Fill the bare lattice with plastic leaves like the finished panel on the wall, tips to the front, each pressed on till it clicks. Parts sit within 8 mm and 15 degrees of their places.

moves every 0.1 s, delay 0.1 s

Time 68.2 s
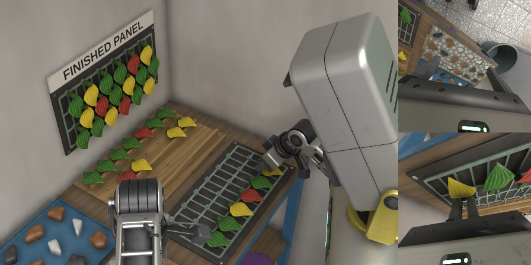C542 R540753500461586532437500422012e611732438 L477685366500600500477500403110e486645296

R499498501
R499498501500500500500
hold
R499498501500500500512
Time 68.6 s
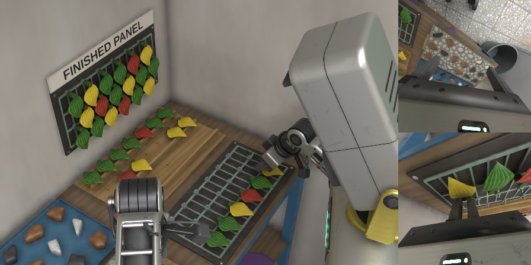C542 R540753500461587531437500422012e611731438 L477685366500600500477500403110e486645296

hold
hold
hold
R500499500
R496494503
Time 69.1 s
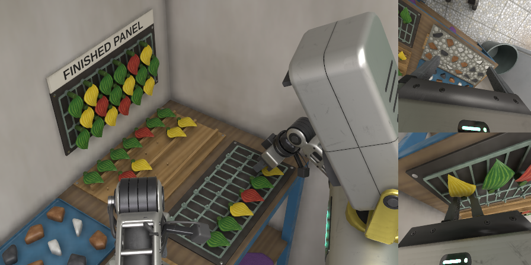C542 R540752500461587531437500422024e611731439 L477685366500600500477500403110e486645296

R489488505
R475484502
R463483497
R454488489
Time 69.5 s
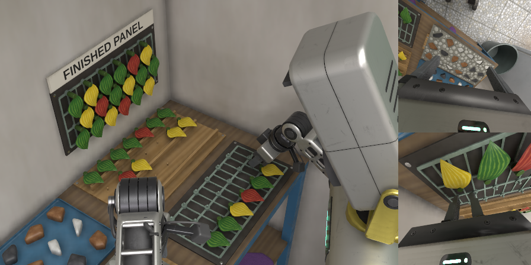C542 R532747501461587531437500422024e603733447 L477685366500600500477500403110e486645296

R450494482499499499500
R449497478e456507509
R449498478499498499500
R449499478499498499500
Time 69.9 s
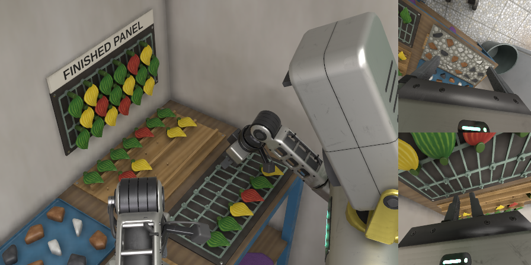C542 R511744494462587530438500422024e584736452 L477685366500600500477500403110e486645296

R449499478499498499500
R449499477499498499500
R449498478499498499500
R450498478
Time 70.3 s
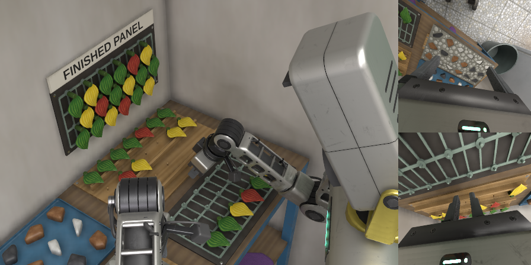C542 R489744485463589528440500420024e564735453 L477685366500600500477500403110e486645296

R450498478499498499500
R450499478499498499500
R452499479499498499500
R459499482
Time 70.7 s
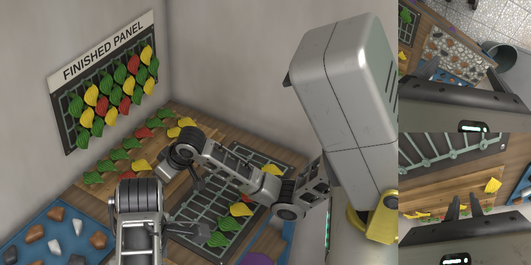C542 R467743476464590526442501419024e546729450 L477685366500600500477500403110e486645296

R467499486499498500500
R477499490499498499500
R486499493499498499500
R493500496
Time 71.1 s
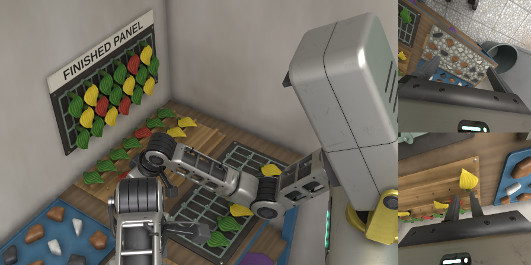C542 R454742470465591524444501417024e537724448 L477685366500600500477500403110e486645296

hold
R500500500
hold
R500501501
R499505502
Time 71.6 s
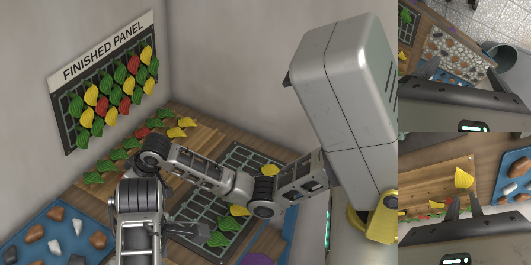C542 R453742470465591524444500417024e537724448 L477685366500600500477500403110e486645296

R497509502
R494515504
R492520505
R493519505
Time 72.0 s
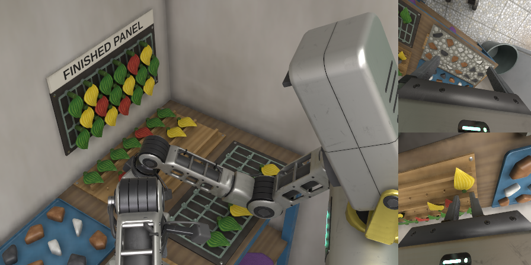C542 R451747471465591524444500417024e537724448 L477685366500600500477500403110e486645296

R494515504500500500496
R496510503
R498506502500500500496
R499503501
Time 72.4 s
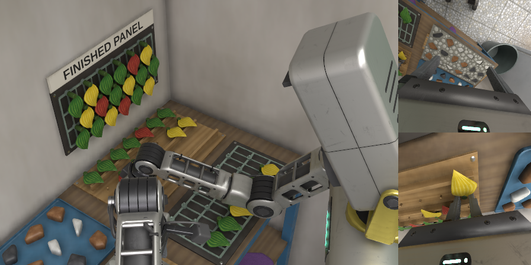C542 R449753473465591524444500417016e537724448 L477685366500600500477500403110e486645296

R499501500500500500496
hold
R500500500500500500497
hold
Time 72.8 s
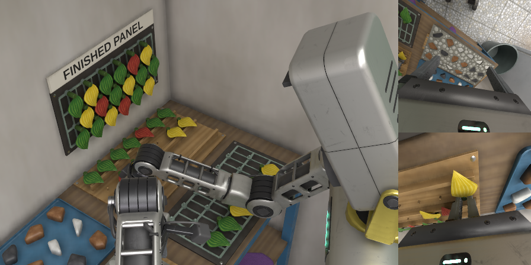C542 R449754473465591524444500417013e536724448 L477685366500600500477500403110e486645296

R500500500500500500497
R500500500500500500497
hold
R500500500500500500497
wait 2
R500496500
R501491499
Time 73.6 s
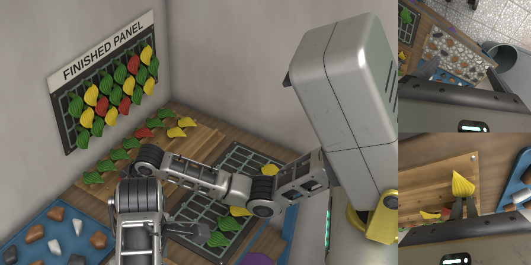C542 R449754473465591524444500417011e536724448 L477685366500600500477500403110e486645296

R503487498
R508485495500500500506
R517481491
R527478487
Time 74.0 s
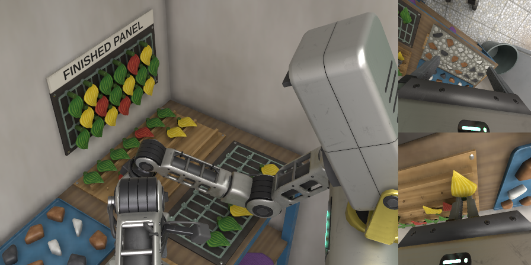C542 R451748471465591524444500417012e538725448 L477685366500600500477500403110e486645296

R538485484499500500500
R546495483
R550502484499500500500
R550503484499501500500
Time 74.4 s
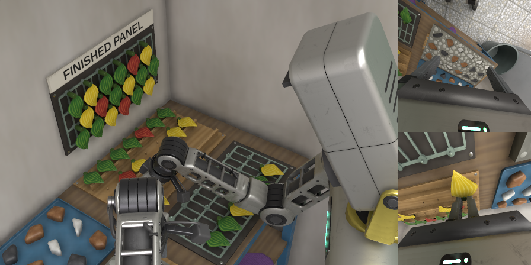C542 R468743464464591523444499417012e551733445 L477685366500600500477500403110e486645296

R548504485499501500500
R544505486499500500500
R536509489499500500500
R527513492
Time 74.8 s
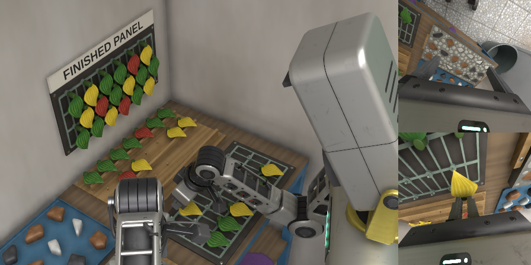C542 R487744458463590522444497417012e567738441 L477685366500600500477500403110e486645296

R514514496
R504512498
R500507499
hold
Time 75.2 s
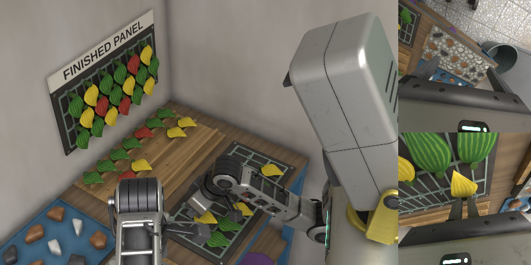C542 R493749456464591522444497417012e573739439 L477685366500600500477500403110e486645296

hold
R501501500
R501503499
R501505499
R500506500
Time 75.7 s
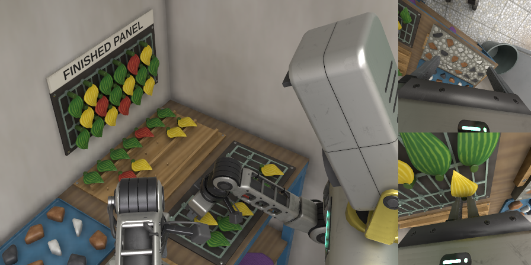C542 R493750456464591522444497417012e574739439 L477685366500600500477500403110e486645296

R500504500
R500502500
hold
hold
R500505500500500501492
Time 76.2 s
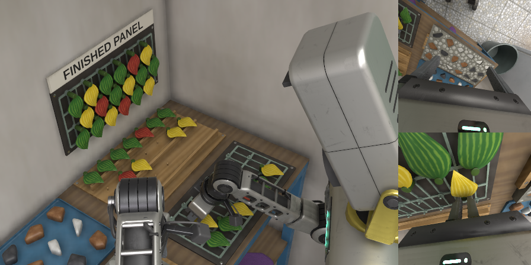C542 R493752456464591522444497417012e575739439 L477685366500600500477500403110e486645296

R500509500
R500510500
R500512500499500499500
R500507500
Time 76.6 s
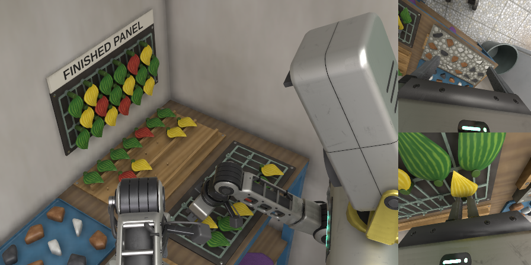C542 R493753456462590522444497417012e576739439 L477685366500600500477500403110e486645296

R501501500
R501499500
hold
hold
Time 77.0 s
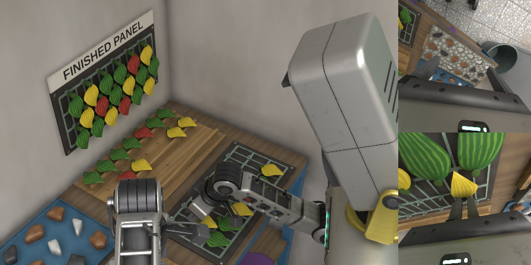C542 R493753456463590522444497417012e575739439 L477685366500600500477500403110e486645296

hold
R501499500499500500512
hold
R500499500500500500500
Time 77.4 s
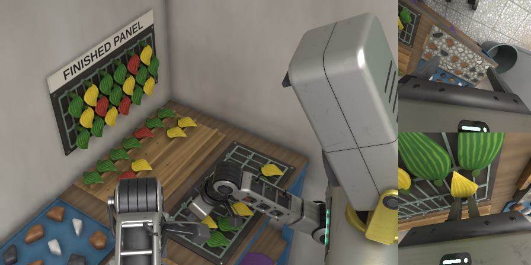C542 R493753456463591521444497417024e576739439 L477685366500600500477500403110e486645296

hold
R499499500
R497494502
R492489505
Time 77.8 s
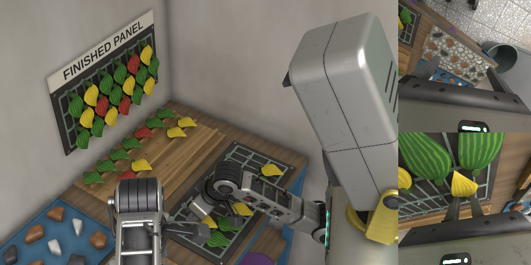C542 R493752456463591522444497417024e574739439 L477685366500600500477500403110e486645296

R483483512
R475480518
R467484524
R462491528
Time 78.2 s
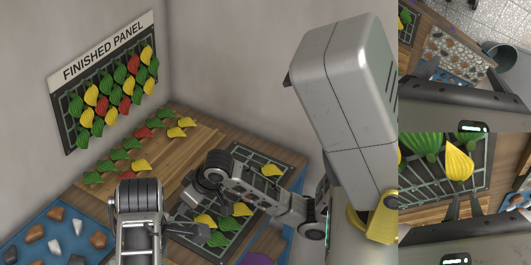C542 R484745462463590521444497417024e561736444 L477685366500600500477500403110e486645296

R459496531501500499500
R459498531
R459499531
R460499531
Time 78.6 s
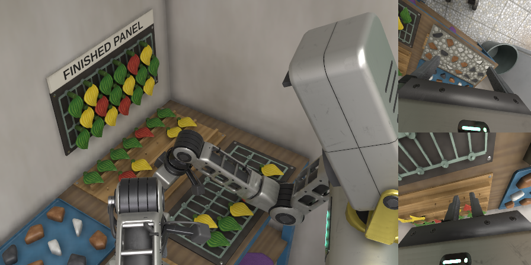C542 R467743475465591522444498417024e546729451 L477685366500600500477500403110e486645296

R461499529501500500500
R463499528
R469499523
R476499519501500500500
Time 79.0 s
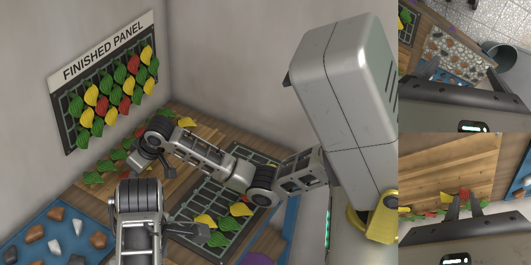C542 R451743487465591522444499417024e533718456 L477685366500600500477500403110e486645296

R483500513
R489500508
R495500504
R499500502501500500500
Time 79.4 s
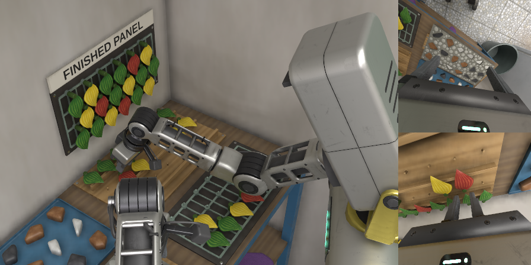C542 R445743492466591523444500417024e529714458 L477685366500600500477500403110e486645296

hold
hold
R498504501
R496510502
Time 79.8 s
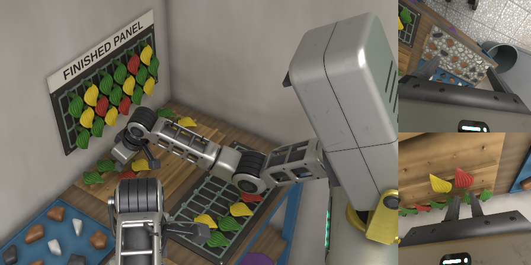C542 R445743493465591524444500417024e529714458 L477685366500600500477500403110e486645296

R493516503
R492519505
R493519505
R494516504500500501496
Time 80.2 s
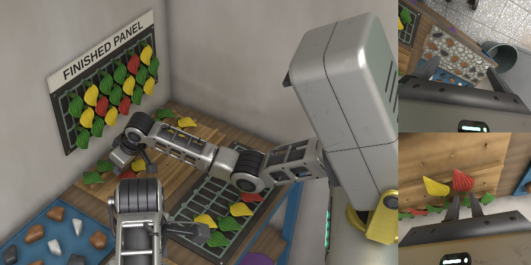C542 R442750494466591524444500417024e527712458 L477685366500600500477500403110e486645296

R496510502
R497506502500500500496
R499503501
R500501500500500500496
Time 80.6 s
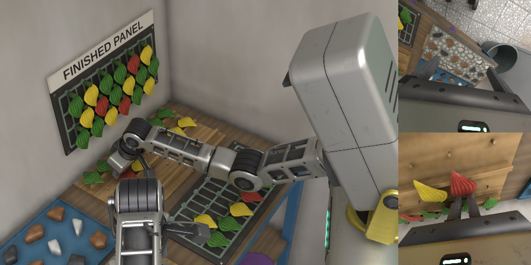C542 R440754496465591524444500417016e527711458 L477685366500600500477500403110e486645296

hold
R500501500500500500497
hold
R500501500500500500497
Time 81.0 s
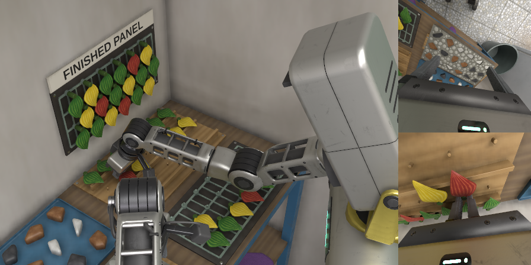C542 R440754496465591524444500417012e527711458 L477685366500600500477500403110e486645296

R500501500500500500497
R500501500500500500497
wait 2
R500496500500500500497
R500492499
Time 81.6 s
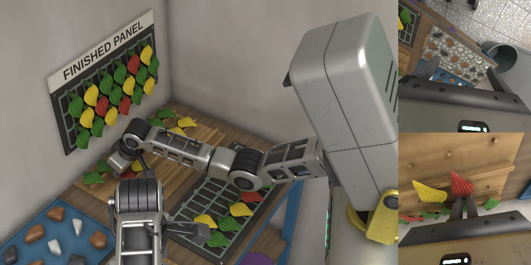C542 R440754496465591524444500417010e527711458 L477685366500600500477500403110e486645296

R503487498
R507484495
R516480491
R524477487
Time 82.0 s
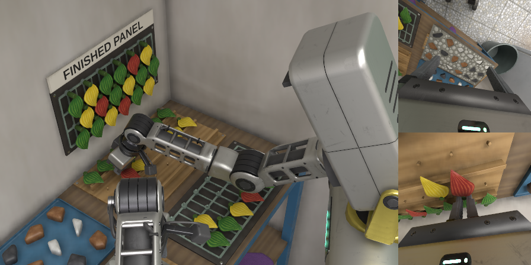C542 R443747493465591524444500417011e529714457 L477685366500600500477500403110e486645296

R535484483500500500506
R542492481
R546499481499501499500
R547502481
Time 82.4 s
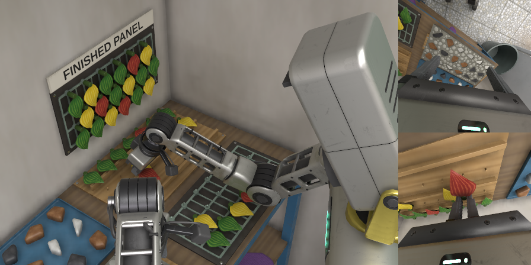C542 R460742485465590524444500417012e542725455 L477685366500600500477500403110e486645296

R547503480499501500500
R547503480499501500506
R547503480499501500500
R547503480499502500500
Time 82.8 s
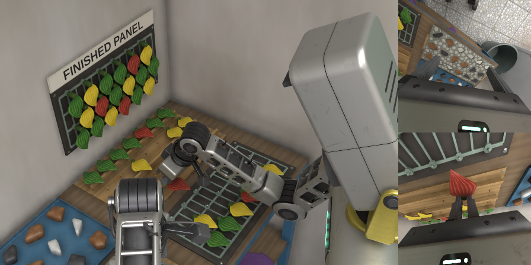C542 R480743477464590523443498418012e558734450 L477685366500600500477500403110e486645296

R545503481
R541504482499501500500
R533508486499501500500
R524512490
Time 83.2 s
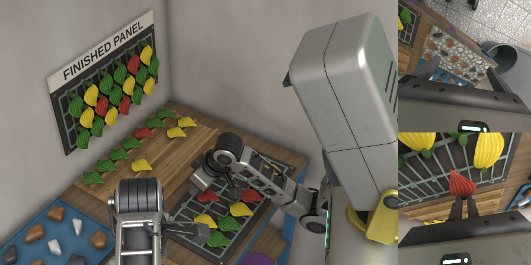C542 R497745469464591523441497419012e574738445 L477685366500600500477500403110e486645296

R512513495
R504512498
hold
R500503500
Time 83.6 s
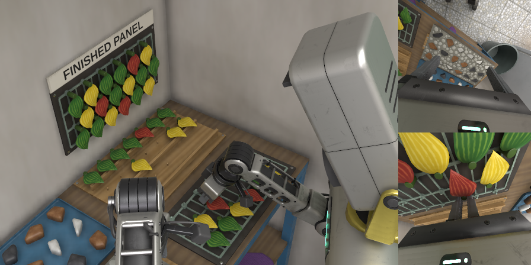C542 R501749468465591523441497419012e579739442 L477685366500600500477500403110e486645296

hold
R500500500
hold
R500500499
R501502499
R501504499
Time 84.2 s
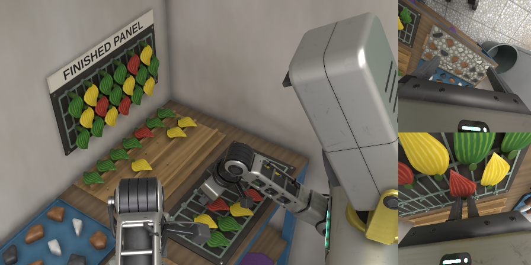C542 R501750467465591523441497419012e580739442 L477685366500600500477500403110e486645296

R500506500
hold
hold
hold
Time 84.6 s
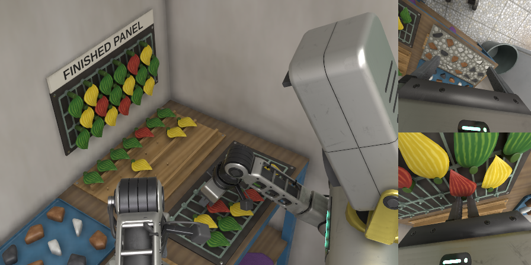C542 R501751467465591523441497419012e581739442 L477685366500600500477500403110e486645296

R500505500500500500492
R500510500
R501511500
R501511500
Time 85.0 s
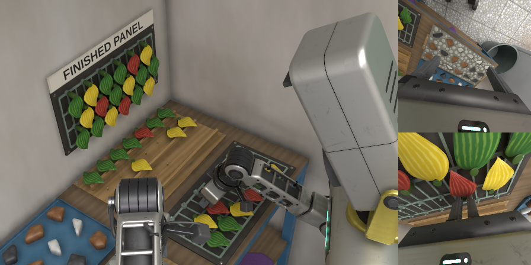C542 R501753467464590524441497419012e582739441 L477685366500600500477500403110e486645296

R501505500
R501499500
R501498500
hold
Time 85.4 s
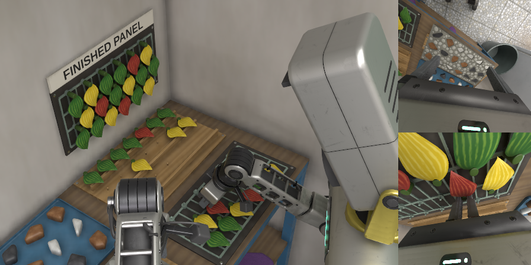C542 R500753467465591523441497419012e581739442 L477685366500600500477500403110e486645296

hold
hold
R501498500499500500512
hold
hold
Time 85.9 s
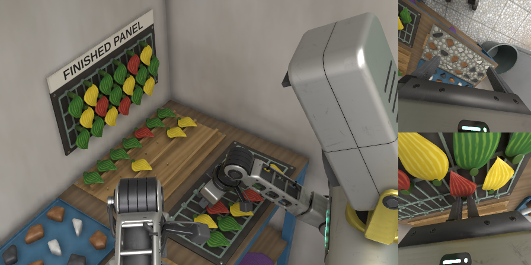C542 R501752468465591523441497420024e581739442 L477685366500600500477500403110e486645296

R500499500
R499499500
R496494502
R491488506
